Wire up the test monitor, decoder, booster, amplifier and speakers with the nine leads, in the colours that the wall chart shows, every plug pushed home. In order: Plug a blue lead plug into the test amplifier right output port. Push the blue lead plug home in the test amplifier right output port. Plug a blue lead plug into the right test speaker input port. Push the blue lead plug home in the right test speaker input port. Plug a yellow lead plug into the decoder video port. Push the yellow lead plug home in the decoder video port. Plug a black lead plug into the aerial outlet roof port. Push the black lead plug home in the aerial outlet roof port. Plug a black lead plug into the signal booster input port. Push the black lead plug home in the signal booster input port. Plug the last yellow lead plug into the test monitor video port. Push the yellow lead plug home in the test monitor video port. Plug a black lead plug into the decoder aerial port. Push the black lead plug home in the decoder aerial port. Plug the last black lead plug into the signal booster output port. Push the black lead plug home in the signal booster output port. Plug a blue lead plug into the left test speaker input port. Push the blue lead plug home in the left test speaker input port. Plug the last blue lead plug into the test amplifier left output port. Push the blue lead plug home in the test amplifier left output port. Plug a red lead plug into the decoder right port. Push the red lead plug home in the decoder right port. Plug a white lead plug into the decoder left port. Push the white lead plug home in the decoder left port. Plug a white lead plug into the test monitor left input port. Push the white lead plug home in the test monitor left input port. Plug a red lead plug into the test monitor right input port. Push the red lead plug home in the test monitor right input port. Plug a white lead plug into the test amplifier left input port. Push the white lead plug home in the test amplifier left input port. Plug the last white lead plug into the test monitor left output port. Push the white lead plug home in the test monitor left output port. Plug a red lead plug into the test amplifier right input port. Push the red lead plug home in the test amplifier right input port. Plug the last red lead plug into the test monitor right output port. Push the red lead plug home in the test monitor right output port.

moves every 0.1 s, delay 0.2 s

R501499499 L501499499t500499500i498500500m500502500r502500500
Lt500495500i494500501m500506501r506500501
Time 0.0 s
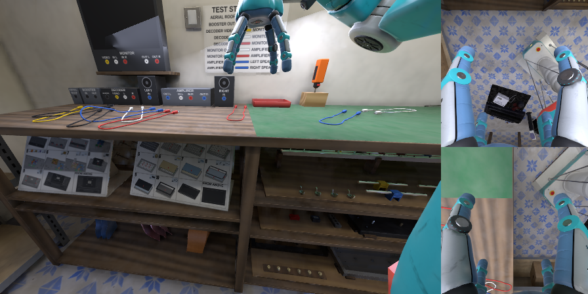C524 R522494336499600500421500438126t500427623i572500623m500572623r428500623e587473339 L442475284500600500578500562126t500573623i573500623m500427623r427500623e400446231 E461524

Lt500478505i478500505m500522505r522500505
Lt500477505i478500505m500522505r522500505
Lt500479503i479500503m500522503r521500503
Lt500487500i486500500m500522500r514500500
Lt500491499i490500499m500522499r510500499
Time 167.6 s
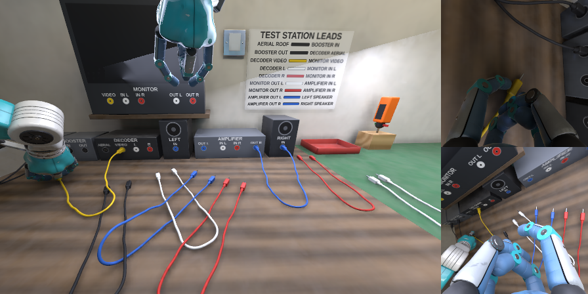C520 R487494326474575561529566431000t500517597i515500623m500484571r485500623e573448292 L385556342447577537438436545000t500483597i515500623m500516571r485500623e375489267 E500520

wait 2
Li491500500r508500500
Li484500492r517500491
Li483500490r518500490
Li482500489r518500489
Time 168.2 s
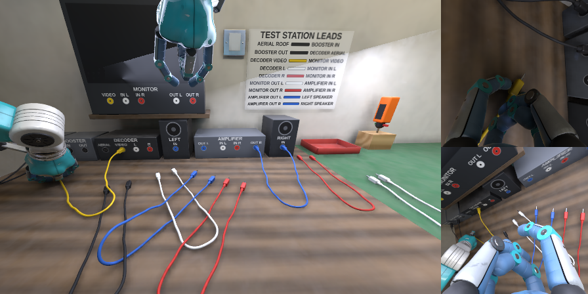C520 R487494326474575561529566430000t500517597i515500623m500484571r485500623e573448292 L385557342447577537438436545000t500483597i512500623m500516571r488500624e375489267 E500520

Li482500489r518500489
hold
hold
hold
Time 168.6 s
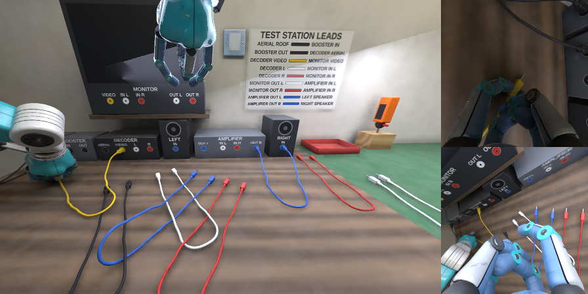C520 R487494326474575561529566431000t500517597i515500623m500484571r485500623e573448292 L385557342447577537438436545000t500484597i510500622m500516571r490500622e375489267 E500520

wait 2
L496484501
L491469503
L488456504501505500500
L486451504500511500500
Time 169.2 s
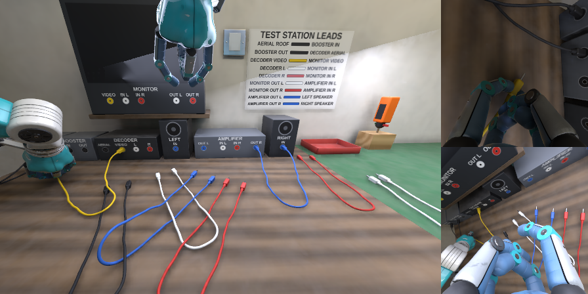C520 R487494326474575561529566430000t500517597i515500623m500484571r485500623e573448292 L384551343447577537438436545000t500483597i510500622m500516571r490500622e374486266 E500520

L486447505500515500500
L487446505500517500500
L487445505500518500500
L487445504500518500500
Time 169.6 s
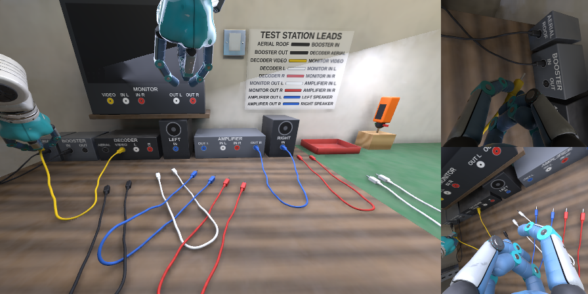C520 R487494326474575561529566431000t500517597i515500623m500484571r485500623e573448292 L378529345456577547448436556000t500483597i510500622m500516571r490500622e367474258 E500520

L489446505500517500500e494475482
L496448506500517500500e497479487
L515462509500518500500e501486497
L535478511500518500500
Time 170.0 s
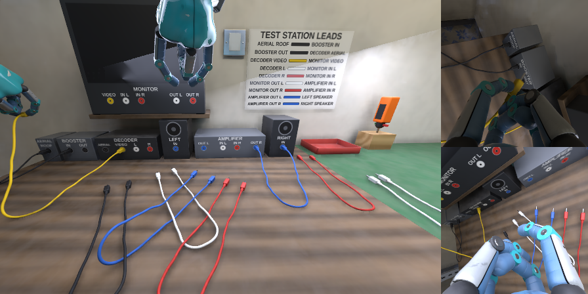C520 R487493326474575561529566431000t500517597i515500623m500484571r485500623e573448292 L375507348470577557464436568000t500483597i510500622m500516571r490500622e365463251 E500520

L548493512500518500500
L551501512500518500500
L552505511500518500500
L551505511500517500500
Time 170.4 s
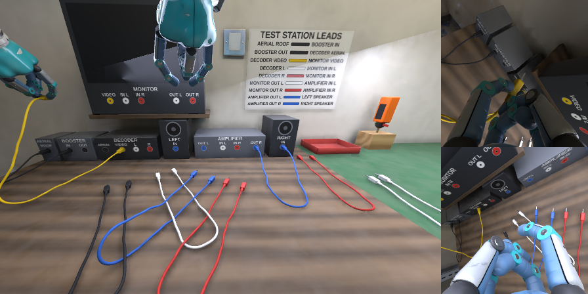C520 R487493326474575561529566430000t500517597i515500623m500484571r485500623e573448292 L393502353486577563483436575000t500483597i510500622m500516571r490500622e367463256 E500520

L545504513500512500500
L535502516501506500500
L519501517
L506500516
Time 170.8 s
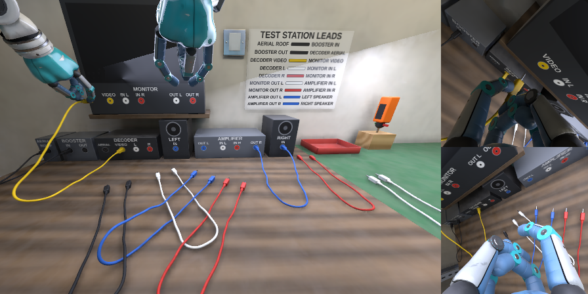C520 R487493326474575561529566430000t500517597i515500623m500484571r485500623e573448292 L412504360497577564497436576000t500484597i510500622m500516571r490500622e373467266 E500520

L500499509
hold
L500498499500500500500
hold
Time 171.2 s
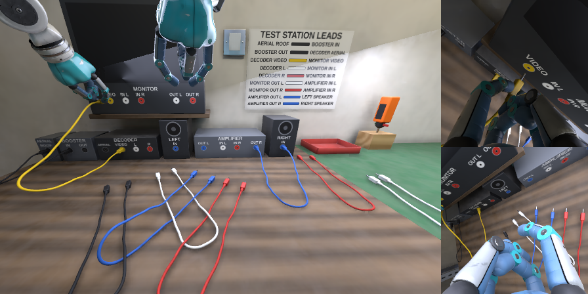C520 R487493326474575561529566430000t500517597i515500623m500484571r485500623e573448292 L414505364498576565497435576000t500483597i510500622m500516571r490500622e376468269 E500520

hold
hold
L499498499
hold
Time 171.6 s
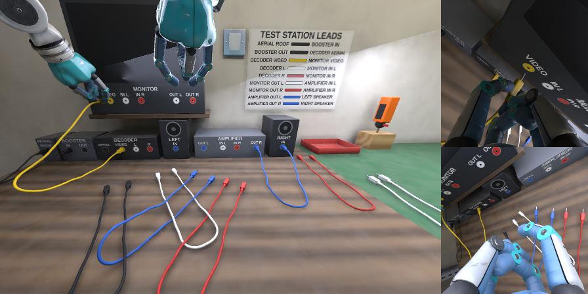C520 R487493326474575561529566431000t500517597i515500623m500484571r485500623e573448292 L414505364498576564497436576000t500483597i510500622m500516571r490500622e376468269 E500520

hold
hold
hold
hold
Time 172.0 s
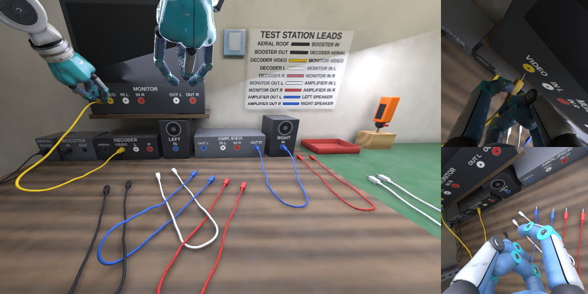C520 R487493326474575561529566430000t500517597i515500623m500484571r485500623e573448292 L414505364498576564497436576000t500483597i510500622m500516571r490500622e376468269 E500520

hold
hold
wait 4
L501498501499500500500
L501499503498500500500
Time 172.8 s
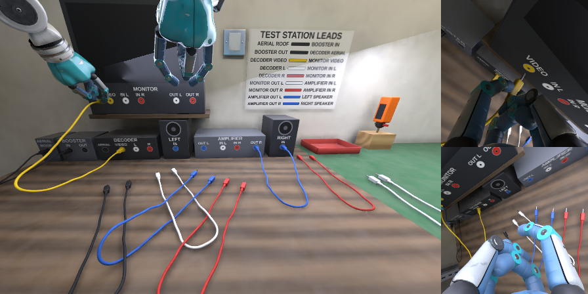C520 R487493326474575561529566431000t500517597i515500623m500484571r485500623e573448292 L414505364498576564497436576000t500484597i510500622m500516571r490500622e376468269 E500520

L501499503498500500500
L501499503
L500498504499500500500
L500498505
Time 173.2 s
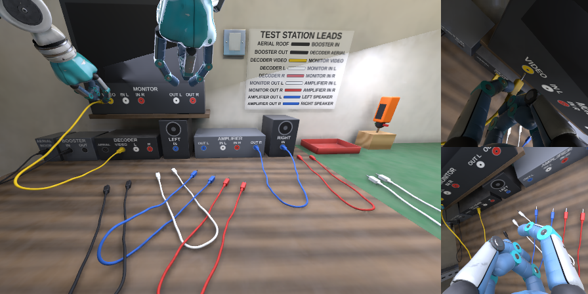C520 R487493326474575561529566430000t500517597i515500623m500484571r485500623e573448292 L414505366498578563497437578000t500483597i510500622m500516571r490500622e378468271 E500520

L500499504
L500499503
L499499504
L500499506
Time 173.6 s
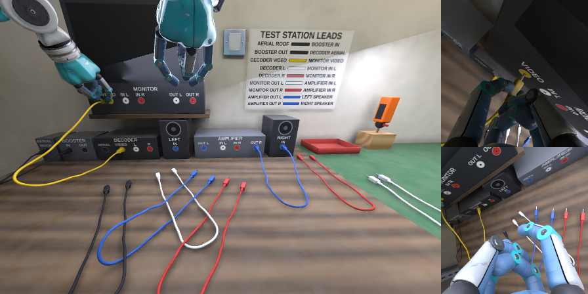C520 R487493326474575561529566431000t500517597i515500623m500484571r485500623e573448292 L414505368498579562497438579000t500483597i510500622m500516570r490500622e379468273 E500520

L500499507
L500499508
hold
L500499504
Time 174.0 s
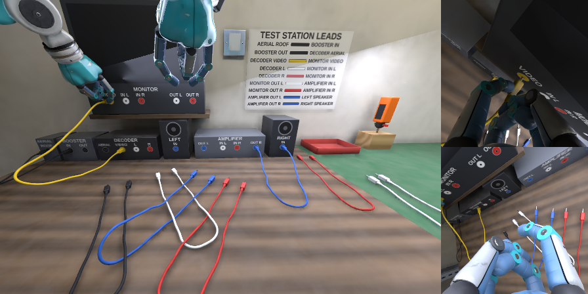C519 R487493326474575561529566431000t500517597i515500623m500484571r485500623e573448292 L414505370498579562497438579000t500483597i510500622m500516571r490500622e380469274 E500520

L500499502
L500499500
hold
L500499500
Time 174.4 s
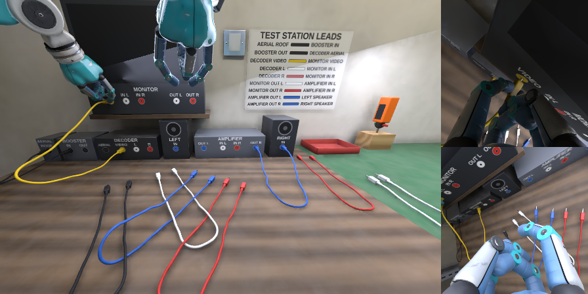C519 R487493326474575561529566431000t500517597i515500623m500484571r485500623e573448292 L414505370498579562497438579000t500483597i510500622m500516571r490500622e380469274 E500520

hold
hold
hold
hold
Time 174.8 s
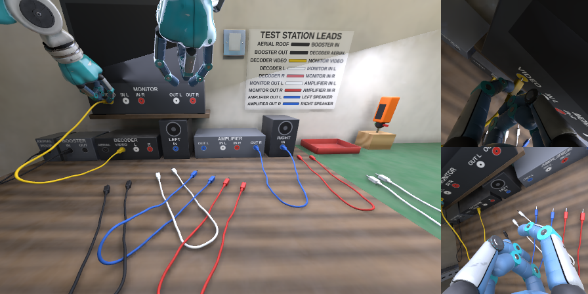C520 R487493326474575561529566431000t500517597i515500623m500484571r485500623e573448292 L414505370498579562497438578000t500484596i510500622m500516571r490500622e380469274 E500520

hold
Li503500498r496500499
Li509500499r491500499
Li509500499r491500499
Li510500500r492500500
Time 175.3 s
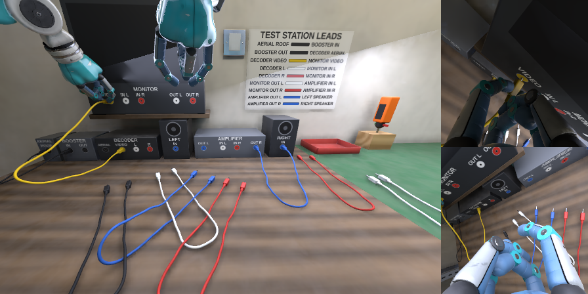C520 R487493326474575561529566431000t500517597i515500623m500484571r485500623e573448292 L414505370498578562497438578000t500483597i513500620m500516571r487500621e380469274 E500520

Li502500502r499500502
Li498500502r503500502
Li495500502
hold
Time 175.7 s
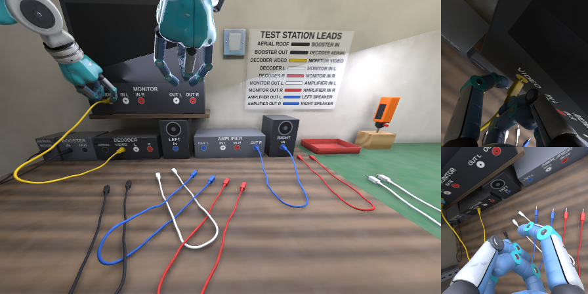C520 R487493326474575561529566431000t500517597i515500623m500484571r485500623e573448292 L414505370498578562497438578000t500483597i519500622m500516571r482500623e380469274 E500520

hold
hold
L500499493501499500500
L500500488502499500500
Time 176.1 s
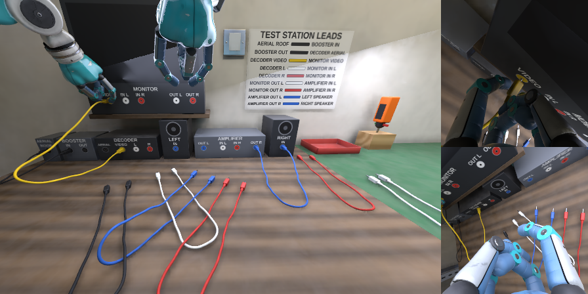C520 R487493326474575561529566431000t500517597i515500623m500484571r485500623e573448292 L414505370498578562497438578000t500483597i515500623m500516571r484500623e380469274 E500520

L500502488502499500500
L500503491502500500500
L501501495
L500499497
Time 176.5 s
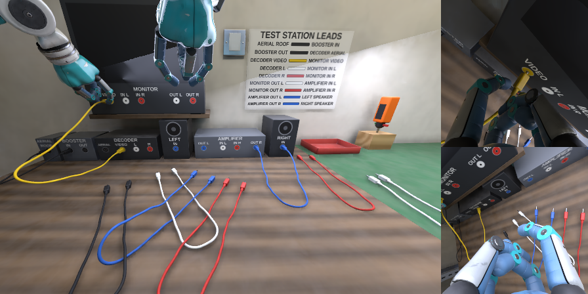C520 R487493326474575561529566431000t500517597i515500623m500484571r485500623e573448292 L414506366497577564497436577000t500483597i515500623m500516570r485500623e377469271 E500520

hold
hold
Li491500500r509500500
Li483500491r517500491
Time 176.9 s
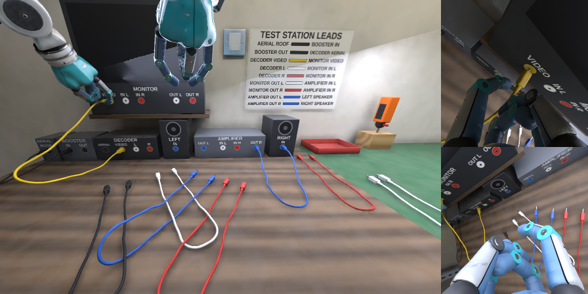C520 R487493326474575561529566431000t500517597i515500623m500484571r485500623e573448292 L414506365497577564497436576000t500483597i515500623m500516571r485500623e377469270 E500520

Li482500489r518500489
Li484500489r516500489
Li483500488r517500488
Li483500488r517500488
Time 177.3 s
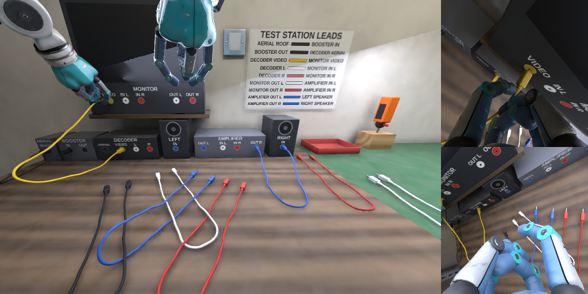C520 R487494326474575561529566430000t500517597i515500623m500484571r485500623e573448292 L414507365497577564497436577000t500483597i506500620m500516571r493500620e377469270 E500520

hold
hold
Li484500488r516500488
hold
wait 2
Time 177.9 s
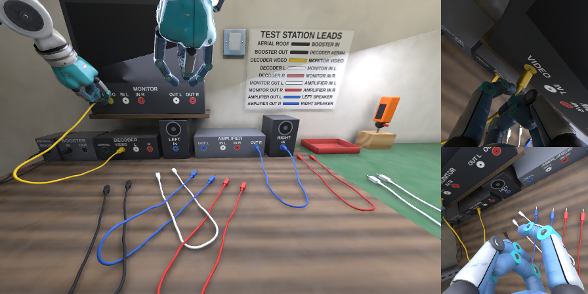C520 R487494326474575561529566430000t500517597i515500623m500484571r485500623e573448292 L414507365497577564497436577000t500483597i506500619m500516571r494500619e377469270 E500520

hold
L500498501
L500498504e503498503
L500498506e504498504
L499498508
L500496508
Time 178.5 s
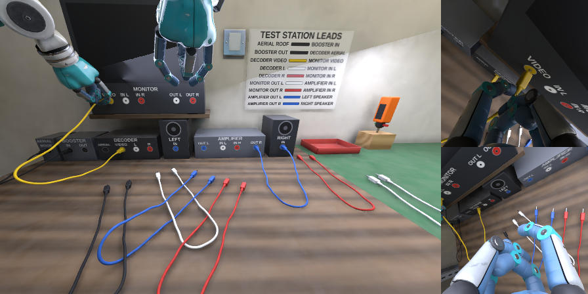C519 R487493326474575561529566431000t500517597i515500623m500484571r485500623e573448292 L414507366497577564497436577000t500483596i503500618m500516571r497500617e378469272 E500520

L500496511m500501507
L500496514
L499495516
L499495515
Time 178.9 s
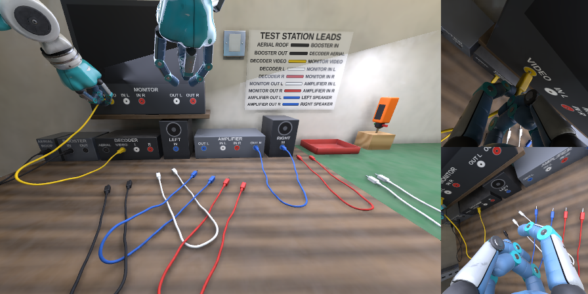C519 R487493326474575561529566431000t500517597i515500623m500484571r485500623e573448293 L414508368497577563497437577000t500483596i503500617m500516571r497500617e379469274 E500520

L499494510
L499494504
L499494499
L499494498
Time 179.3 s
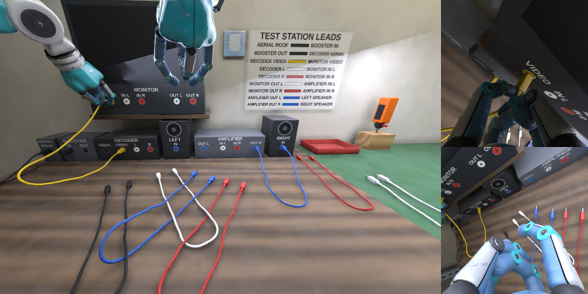C519 R487493326474575561529566431000t500517597i515500623m500484571r485500623e573448292 L414508369497577563497437577000t500483596i504500617m500516570r496500617e379470273 E500520

hold
L500495499
hold
hold
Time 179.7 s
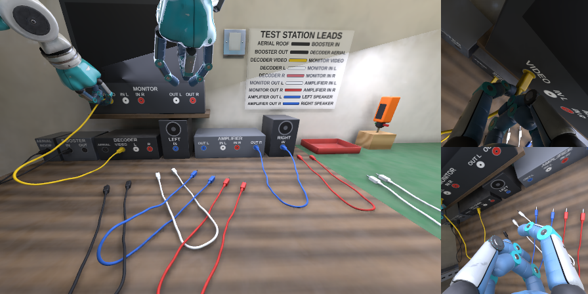C520 R487493326474575561529566430000t500517597i515500623m500484571r485500623e573448292 L414508368497577564497436577000t500483596i504500618m500516571r496500618e378469272 E500520

hold
Li504500504r495500504
Li511500505r489500505
Lr489500505
Li516500505r482500506
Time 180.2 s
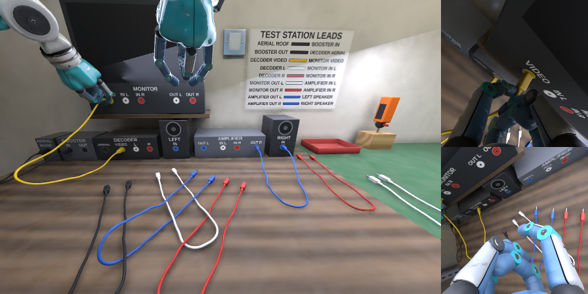C520 R487493326474575561529566431000t500517597i515500623m500484571r485500623e573448292 L414507368497577564497436577000t500483597i505500619m500516571r495500619e378469272 E500520

Li514500504r493500503
L500500498i503500501r500500501
Li497500499r505500498
Li494500498
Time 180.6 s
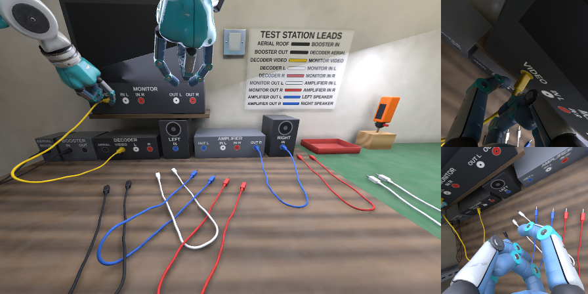C520 R487494326474575561529566430000t500517597i515500623m500484571r485500623e573448292 L414507368497576564497436576000t500483596i521500625m500516571r480500625e378469272 E500520

Li496500499r502500499
hold
hold
hold
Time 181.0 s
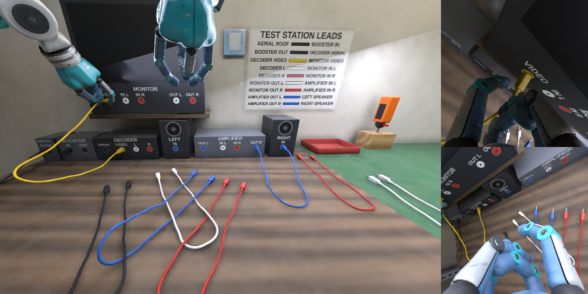C520 R487494326474575561529566430000t500517597i515500623m500484571r485500623e573448292 L414507368497577564497436577000t500483596i516500623m500516571r485500623e378469272 E500520

hold
hold
L500497496
L501492482
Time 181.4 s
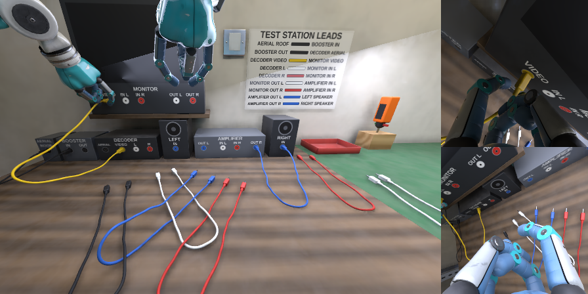C520 R487493326474575561529566430000t500517597i515500623m500484571r485500623e573448292 L414507368497577564497436577000t500483597i515500623m500516570r485500623e378469272 E500520

L502487466500499500500
L504488455500496500500
L506494452500493500500
L507501451500492500500
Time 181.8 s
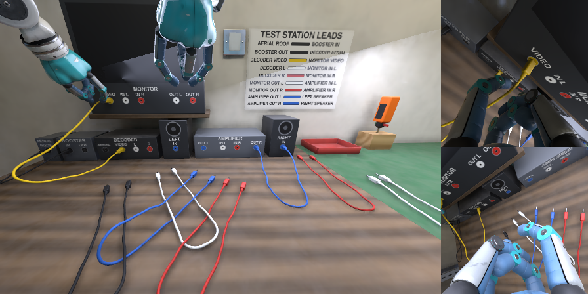C520 R487493326474575561529566431000t500517597i515500623m500484571r485500623e573448292 L415503355495576564495436576000t500483597i515500623m500516570r485500623e373466265 E500520

L508506451500492500500e489493481
L510511453500491499500e492496486
L513515455500491499500e496500493
L516523461499491500500
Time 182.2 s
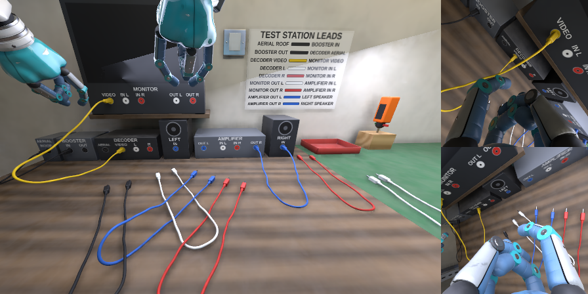C519 R487494326474575561529566431000t500517597i515500623m500484571r485500623e573448292 L418506335488576564485435575000t500483596i515500623m500516570r485500623e368463257 E500520

L519528467499491500500
L522533470499492500500
L523534472500492500500
L523535473500491500500
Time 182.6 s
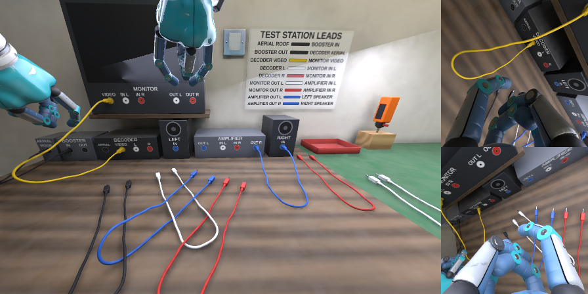C520 R487493326474575561529566430000t500517597i515500623m500484570r485500623e573448292 L426518320480577561476436573000t500483597i515500623m500516570r485500623e370469261 E500520

L522536475500491500500e521533527
L518537486500491500500e523532524
L514538500500491500500e521532519
L507535513500492500500e519527513
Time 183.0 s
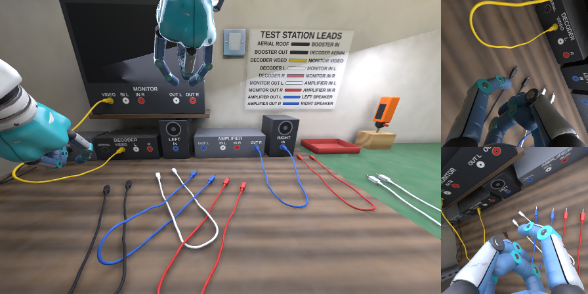C520 R487493326474575561529566431000t500517597i515500623m500484571r485500623e573448292 L434534311472576558467435569000t500483596i515500623m500516570r485500623e378483272 E500520

L502530521500493500500
L500523520
L499516515
L499508507
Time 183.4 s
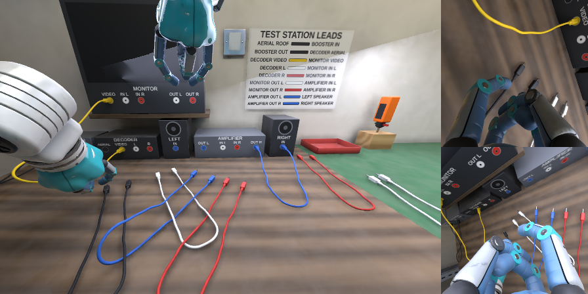C520 R487493326474575561529566430000t500517597i515500623m500484571r485500623e573448292 L436548318466576555460435565000t500483597i515500623m500516570r485500623e385492276 E500520

hold
hold
hold
L494503509
L488508518
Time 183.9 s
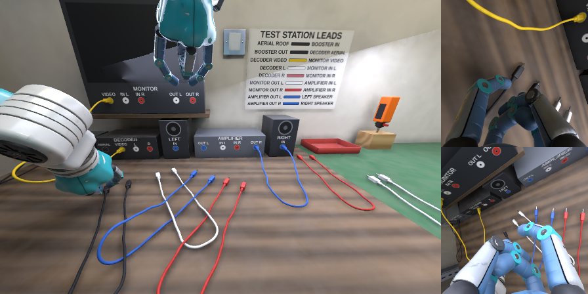C520 R487493326474575561529566431000t500517597i515500623m500484571r485500623e573448292 L436550320466576555460435565000t500483597i515500623m500516570r485500623e385493276 E500520

L489511516
L493510510
L498509504500501500500
L500507500
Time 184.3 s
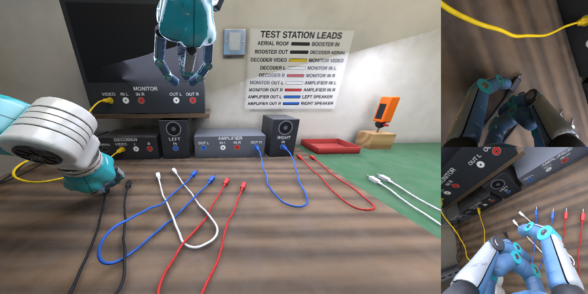C520 R487493326474575561529566430000t500517597i515500623m500484571r485500623e573448292 L432555326466576555460435565000t500483596i515500623m500516570r485500623e384494275 E500520

L500503499
hold
hold
Li491500500r508500500
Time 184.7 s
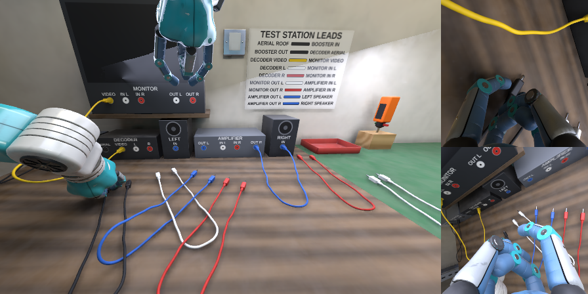C520 R487493326474575561529566431000t500517597i515500623m500484571r485500623e573448292 L432557327467576555461436566000t500483597i515500623m500516570r485500623e384495275 E500520

Li483500492r516500492
Li482500490r517500490
Li482500489r518500489
Li482500489r518500489
hold
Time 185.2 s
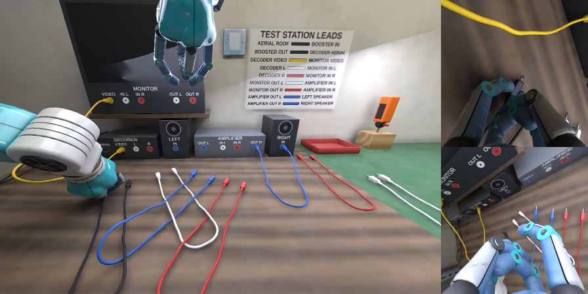C520 R487493326474575561529566431000t500517597i515500623m500484571r485500623e573448292 L432557327467576555461436566000t500483596i510500622m500516570r490500622e384495275 E500520

hold
L500499499
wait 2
L500484499
L500468499
L500455500500501500500e494473501
L501450499500502500500e494468501
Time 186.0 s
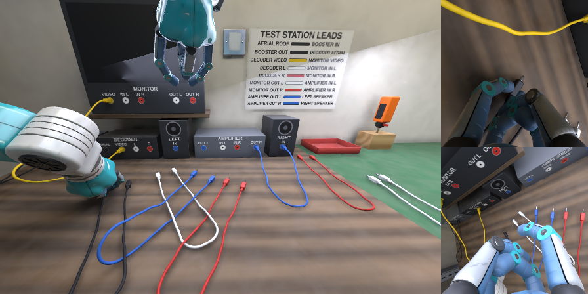C520 R487493326474575561529566430000t500517597i515500623m500484571r485500623e573448292 L432553327467576555461435565000t500483596i510500622m500516570r490500622e383492275 E500520

L503446497500506500500
L505446495500510500500
L509447493500512500500
L513448491500513500500
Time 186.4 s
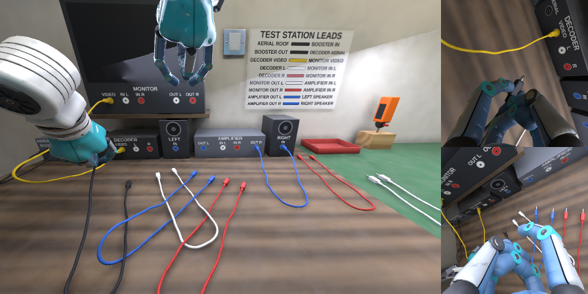C520 R487493326474575561529566430000t500517597i515500623m500484571r485500623e573448292 L433532326470576557465436568000t500483596i510500622m500516570r490500622e380478274 E500520

L515448490500513500500
L516449490500513500500e499470495
L516449490500512500500
L516448490500512500500
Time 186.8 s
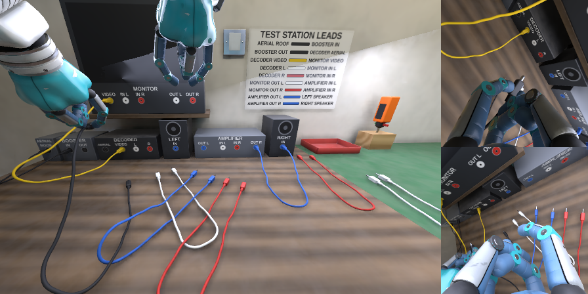C520 R487493326474575561529566431000t500517597i515500623m500484571r485500623e573448292 L438510323482576562478435573000t500483597i510500622m500516570r490500622e378466272 E500520

L516449490500512500500
L515449490500512500500
L515449490500513500500
L516449489500513500500e505476495
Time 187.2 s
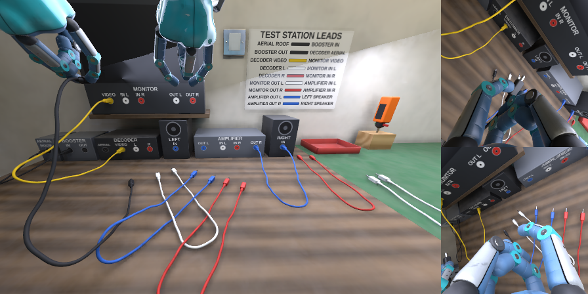C520 R487493326474575561529566430000t500517597i515500623m500484571r485500623e573448292 L446488319494576564492435576000t500483596i510500622m500516570r490500622e379455270 E500520

L516449489500512500500
L516449490500512500500
L516449490500513500500
L515449490500513500500
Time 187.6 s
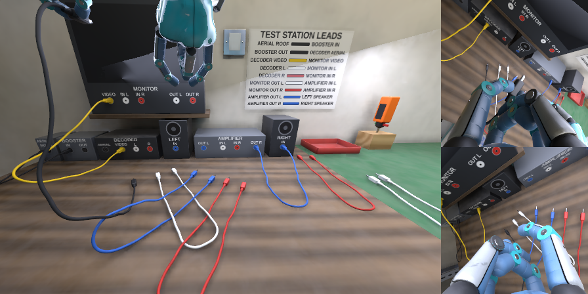C520 R487493326474575561529566431000t500517597i515500623m500484570r485500623e573448292 L453467314506576564506435576000t500483597i510500622m500516570r490500622e382446269 E500520

L515449490500512500500
L516449490500512500500
L517449490500513500500
L516449490500513500500
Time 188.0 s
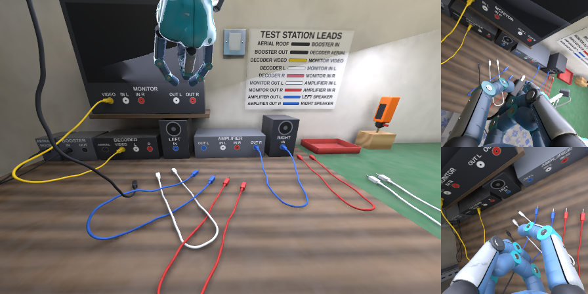C520 R487493326475575561529566431000t500517597i515500623m500484571r485500623e573448292 L460445310518577562521436574000t500483596i510500622m500516570r490500622e388438270 E500520

L515449490500512500500e521476499
L515451490500512500500e520472493
L514457491501510500500e519475492
L512463492501507500500e518480494
